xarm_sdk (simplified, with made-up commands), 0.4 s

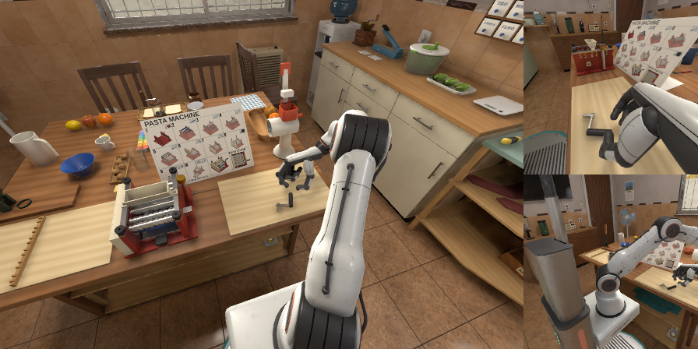R 523 -161 50, -48 34 -81, 58 81 0, 13, tips 24 42 155, 24 91 156, 9 62 106, -14 57 93, -30 55 84. Base. Head -18 46. Camera 18 130 725, 66 -21 -72, -30 -95 0
arm.set_servo_cartesian([523.2, -160.5, 50.2, -180.0, -35.9, 144.3])
arm.set_gripper_position(83)
arm.move_thumb(24.3, 41.9, 154.8)
arm.move_index(24.4, 91.3, 156.4)
arm.move_middle(9.2, 61.9, 105.6)
arm.move_ring(-13.7, 57.3, 93.3)
arm.move_little(-30.4, 55.2, 84.4)
base.move(0.0, 0.0, 0.0)
head.move(-17.7, 45.8)

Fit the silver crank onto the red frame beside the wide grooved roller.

arm.set_servo_cartesian([516.8, -156.5, 37.7, -179.8, -37.6, 157.1])
arm.set_gripper_position(82)
arm.move_thumb(24.8, 41.9, 155.0)
arm.move_index(24.3, 90.8, 156.2)
arm.move_middle(9.2, 62.1, 105.8)
arm.move_ring(-13.7, 57.4, 93.5)
arm.move_little(-30.1, 55.1, 84.3)
base.move(0.1, 0.0, 0.0)
head.move(-17.6, 45.9)
